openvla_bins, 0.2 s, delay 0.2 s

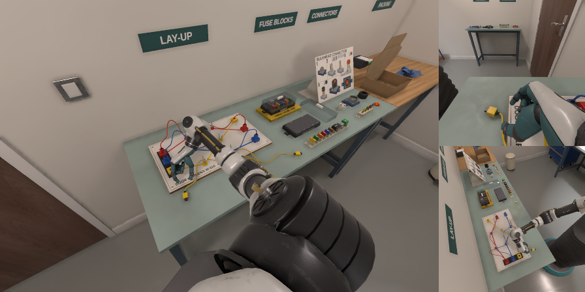R -149 137 743, 15 97 19, -97 18 -18, 23, tips 15 20 124, 16 74 125, 6 43 74, -9 40 66, -22 39 60. Base. Head -52 45. Camera 680, 0 -70 -72

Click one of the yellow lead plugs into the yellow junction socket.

128 129 128 128 128 128 63 128 128 128 128 128 128 128 128 128 128 128 128 128 128 128 128 128 128 128 128
